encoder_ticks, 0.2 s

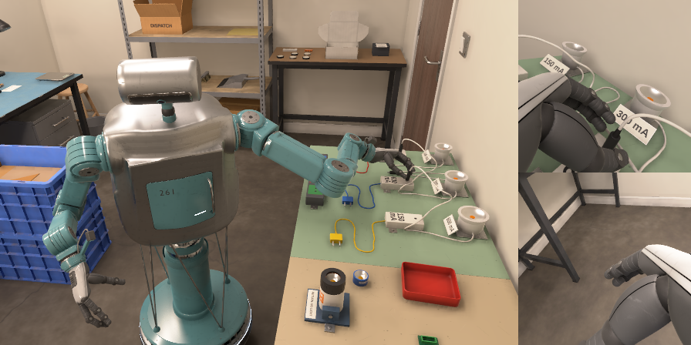R joints -23 19 21 144 47 -66 50, 357 -241 747, 15 72 -68, 87 -43 -26, 96, tips 15 -12 123, 21 106 124, 4 106 125. L joints 82 33 113 108 -3 -80 -16, 229 774 858, 79 36 -49, 42 -91 2, 33, tips 15 -22 125, 23 -70 125, 7 -71 125. Torso joints 175. Base. Camera 1236 -106 1591, -82 27 -50, 33 94 -3
1781,2266,2288,3683,2581,1300,2620,96,15,-12,123,21,106,124,4,106,125,2979,2426,3330,3277,2015,1141,1862,33,15,-22,125,23,-70,125,7,-71,125,175,0,0,2048

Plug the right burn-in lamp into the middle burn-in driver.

1781,2266,2289,3683,2581,1300,2620,96,15,-12,123,21,106,124,4,106,125,2972,2402,3236,3281,1876,1174,1903,33,15,-23,125,23,-71,125,7,-71,125,175,0,0,2048
